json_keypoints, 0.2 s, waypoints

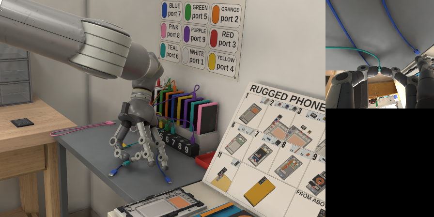R 479 -215 33, -49 -18 -85, -2 -98 21, 4, tips 0 -16 158, 30 101 173, 0 12 161, -30 103 173. Base. Camera -263 -810 473, 80 53 -29, 56 -83 4
{"arm": {"points": [537.5, -193.9, 135.6, 478.8, -203.1, 30.7, 478.3, -226.7, 35.8], "thumb": [0.0, -15.5, 158.5], "index": [30.3, 101.4, 173.3], "middle": [0.0, 11.9, 160.9], "ring": [-30.3, 103.2, 173.2]}, "base": [0.0, 0.0, 0.000]}

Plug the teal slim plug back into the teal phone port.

{"arm": {"points": [535.9, -194.3, 151.0, 480.1, -205.4, 44.9, 479.5, -225.0, 49.1], "thumb": [0.0, -4.2, 151.4], "index": [30.3, 95.8, 175.8], "middle": [0.0, -6.7, 149.0], "ring": [-30.3, 108.6, 169.8]}}
